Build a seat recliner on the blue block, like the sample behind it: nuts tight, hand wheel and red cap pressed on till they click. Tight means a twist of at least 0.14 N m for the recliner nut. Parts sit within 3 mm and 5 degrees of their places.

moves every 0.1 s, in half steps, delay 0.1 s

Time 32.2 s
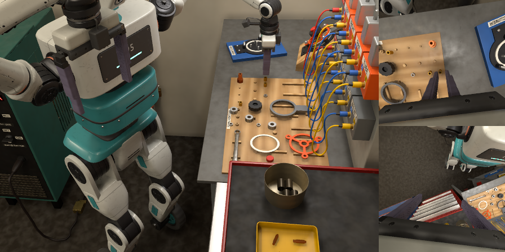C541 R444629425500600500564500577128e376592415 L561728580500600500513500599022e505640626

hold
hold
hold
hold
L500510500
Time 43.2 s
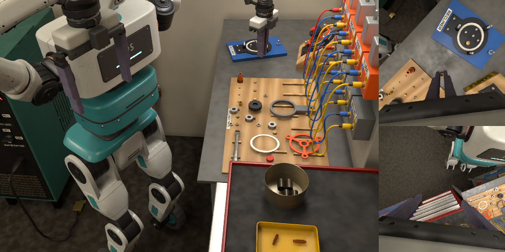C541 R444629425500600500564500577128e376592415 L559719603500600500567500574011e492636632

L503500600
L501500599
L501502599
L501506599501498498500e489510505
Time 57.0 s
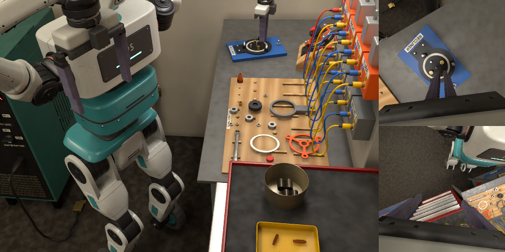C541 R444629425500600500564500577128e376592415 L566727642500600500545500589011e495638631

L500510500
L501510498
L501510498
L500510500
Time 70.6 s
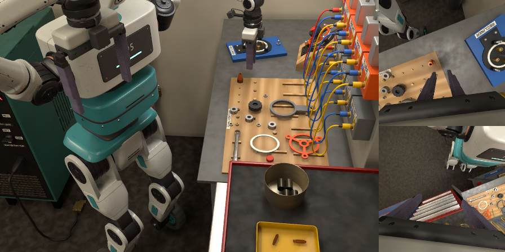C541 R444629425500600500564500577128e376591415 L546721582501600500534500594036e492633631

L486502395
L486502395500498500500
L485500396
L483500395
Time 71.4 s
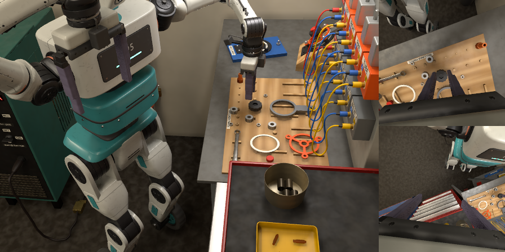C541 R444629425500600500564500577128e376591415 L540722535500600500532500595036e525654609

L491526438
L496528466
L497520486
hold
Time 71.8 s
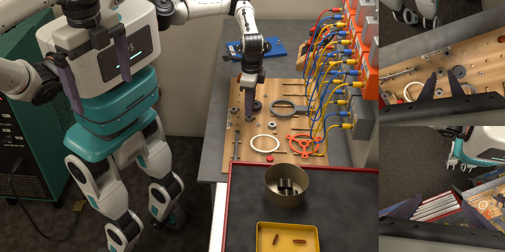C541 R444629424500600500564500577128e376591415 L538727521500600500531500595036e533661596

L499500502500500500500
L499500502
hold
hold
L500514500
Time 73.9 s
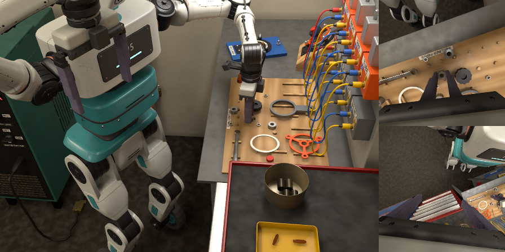C541 R444629425500600500564500577128e376591415 L537735521500600500531500595026e533663595

L509438537500520500500
L515446568500528500500
L520464590500528500500
L522482601502524501500
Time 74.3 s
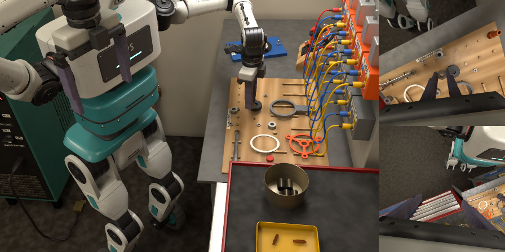C541 R444629424500600500564500577128e376591415 L539723529501600500544500590026e529656604

L522494604502522501500
L524500605500522500500
L524500605500524500500
L521500605503524499500e429458549
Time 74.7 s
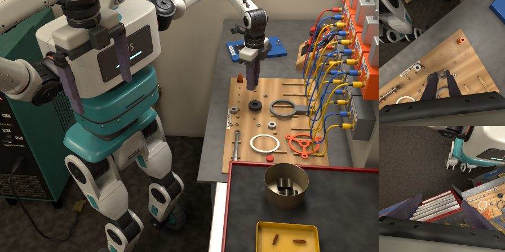C541 R444629425500600500564500577128e376592415 L544720552500600499560500580026e514645621

L522500604503524499500e433464539
L524498605500524500500e436470532
L523500606502524501500
L524500605501524498500
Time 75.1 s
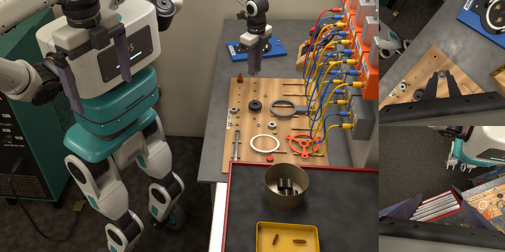C541 R444629425500600500564500577128e376592415 L548720575500600499573501568026e498636629

L524500605501524498500
L524498605503524499500
L524500605503524499500
L521500605500524500500
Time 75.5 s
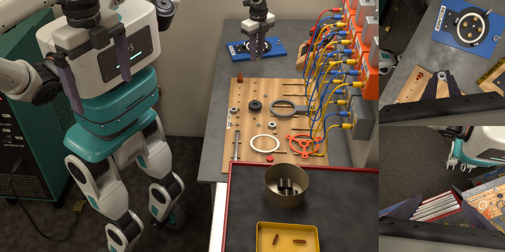C541 R444629425500600500564500577128e376592415 L553720599500600500584500554026e489632632

L521500605500522500500e486510507
L522504604503522499500e498510503
L522512596503524499500e507510500
L520522583501524498500
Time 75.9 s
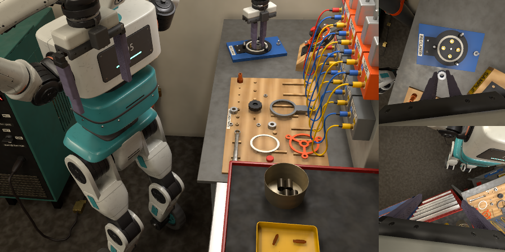C541 R444629425500600500564500577128e376592415 L558721622500600499592501538026e487633633

L513528552501520498500
L504528522503514499500
L502518504
hold
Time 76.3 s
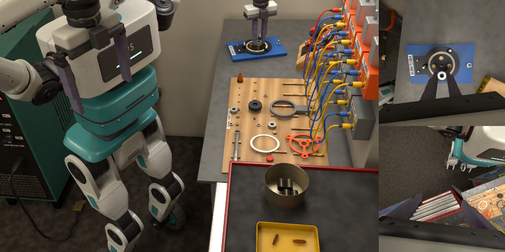C541 R444629425500600500564500577128e376592415 L560726635500600500597500524026e489635633

hold
hold
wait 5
L500502500
L500504500
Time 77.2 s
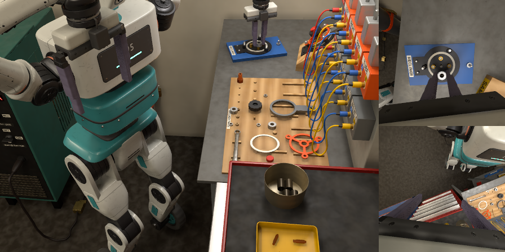C541 R444629425500600500564500577128e376592415 L561727635500600500597500524026e489635633

L501506498
L501506498
L498504499
hold
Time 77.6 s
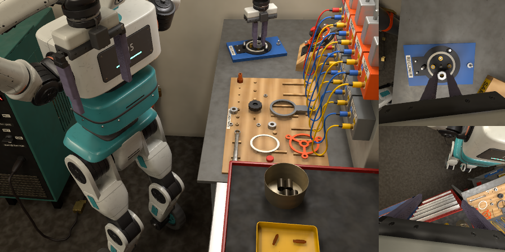C541 R444629425500600500564500577128e376592415 L561728635500600500597500524026e490636633

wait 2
L502502501
L502506501
L500508500
L498508499
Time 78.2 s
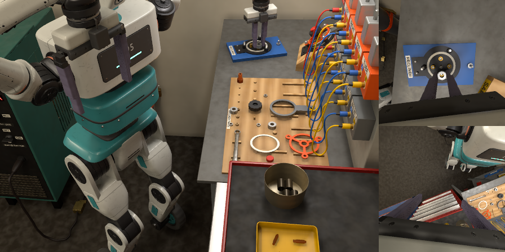C541 R444629425500600500564500577128e376592415 L561729635500600500597500524026e490636633

L498508499
L501508498
L501508498
L500508500
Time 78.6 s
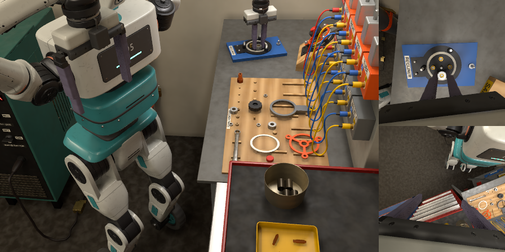C541 R444629425500600500564500577128e376592415 L560731635500600500597500524026e491636632

L500506500
hold
hold
L502502501500500500500
hold
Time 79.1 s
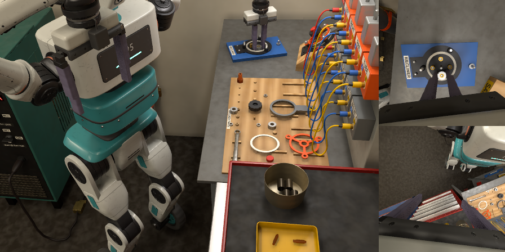C541 R444629424500600500564500577128e376592415 L560732635500600500597500524026e491636632

hold
hold
L500500500
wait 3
L500500500500500500510
L500500500500500500509
hold
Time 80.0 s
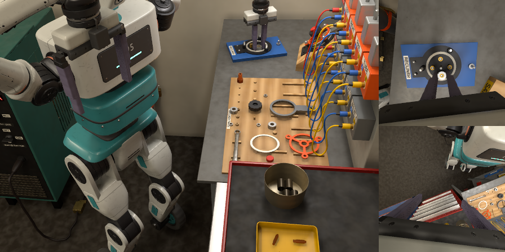C541 R444629425500600500564500577128e376592415 L561732635500600500597500524026e491636632

hold
hold
hold
L500478500
L498458499
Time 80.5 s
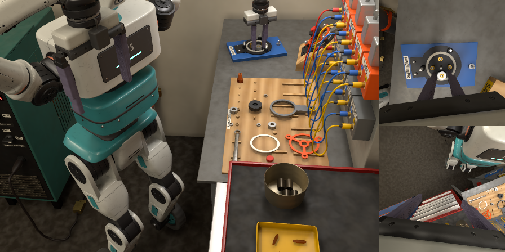C541 R444629425500600500564500577128e376592415 L561732635500600500597500524035e491636632

L497456493
L498464482
L497478450499502502500
L497490421
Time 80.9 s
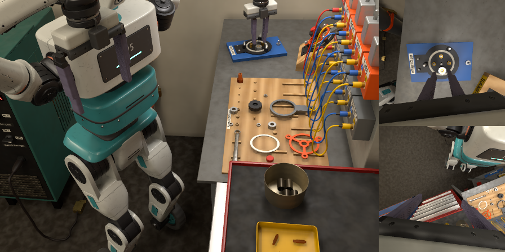C541 R444629425500600500564500577128e376592415 L560723633501600500597499524035e488634633

L495496406
L494498400
L495500398
L495502398
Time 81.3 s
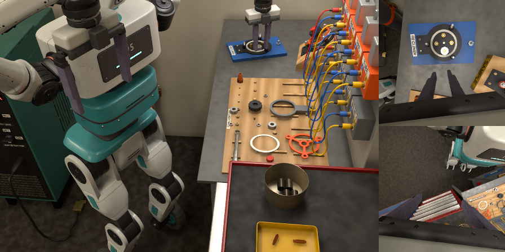C541 R444629425500600500564500577128e376592415 L560721613500600500597500523035e490633632

L494502397
L494500397
L495500398
L495500398500502500500
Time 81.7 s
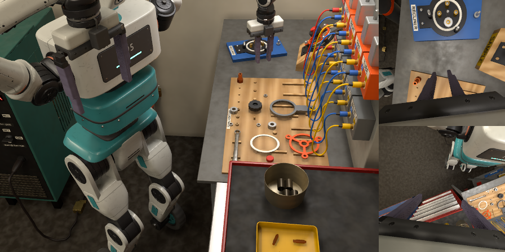C541 R444629425500600500564500577128e376592415 L559721587500600500597500523035e500637628

L495500398
L495500398
L495500398
L494500397
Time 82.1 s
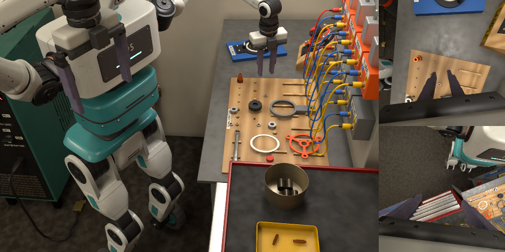C541 R444629425500600500564500577128e376592415 L558721568500600501597500522035e510642623

L494500397
L495500398
L495500398e555538431
L495502398e552530426
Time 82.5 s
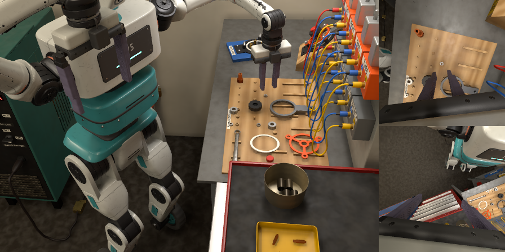C541 R444629425500600500564500577128e376592415 L557721545500600501597500522035e523652611

L495504398498502499500
L494508400
L494520407
L497530418
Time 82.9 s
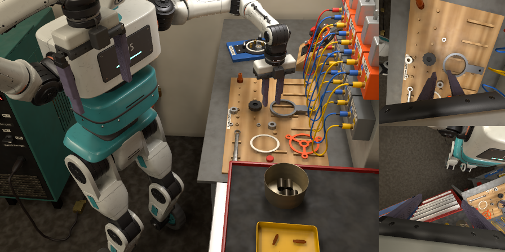C541 R444629425500600500564500577128e376592415 L557722522500600500598500522035e534659594

L497534447
L498532474
L500520493
L501506498
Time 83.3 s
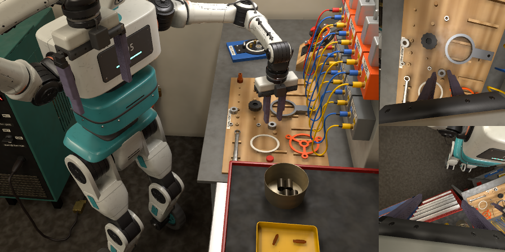C541 R444629424500600500564500577128e376592415 L556729510500600500598500522035e538664582

hold
hold
hold
L500510500
L500520500
